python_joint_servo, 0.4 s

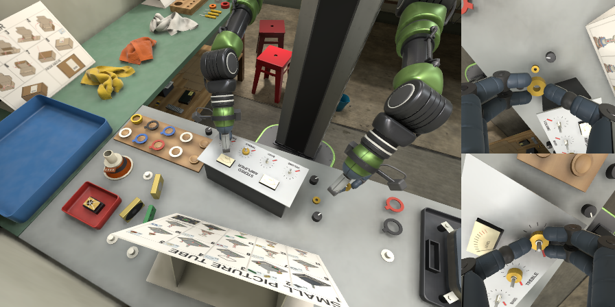R joints -13 -3 83 22 -43 147, 484 -92 119, 0 1 -100, -81 -59 0, 13, tips 0 -16 129, 12 14 131, -12 14 131. L joints 10 -7 95 26 -56 137, 479 253 166, 0 0 -100, 91 -42 0, 13, tips 0 15 130, 12 -16 131, -12 -14 131. Torso joints 834. Base. Camera 852 185 703, -48 -34 -81, -54 84 -4
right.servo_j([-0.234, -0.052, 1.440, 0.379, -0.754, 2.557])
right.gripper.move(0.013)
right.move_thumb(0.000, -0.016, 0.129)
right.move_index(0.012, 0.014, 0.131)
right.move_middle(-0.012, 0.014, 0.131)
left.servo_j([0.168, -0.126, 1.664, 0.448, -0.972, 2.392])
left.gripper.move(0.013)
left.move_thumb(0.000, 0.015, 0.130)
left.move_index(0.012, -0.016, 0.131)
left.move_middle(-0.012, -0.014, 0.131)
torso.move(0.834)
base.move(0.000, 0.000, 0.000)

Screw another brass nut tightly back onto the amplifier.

right.servo_j([-0.138, 0.063, 1.310, 0.719, -1.239, 1.649])
right.gripper.move(0.024)
right.move_thumb(0.000, -0.022, 0.129)
right.move_index(0.012, 0.021, 0.131)
right.move_middle(-0.012, 0.020, 0.131)
left.servo_j([0.167, -0.125, 1.664, 0.446, -0.972, 2.394])
left.gripper.move(0.000)
left.move_thumb(0.000, 0.011, 0.128)
left.move_index(0.012, -0.010, 0.128)
left.move_middle(-0.012, -0.012, 0.129)
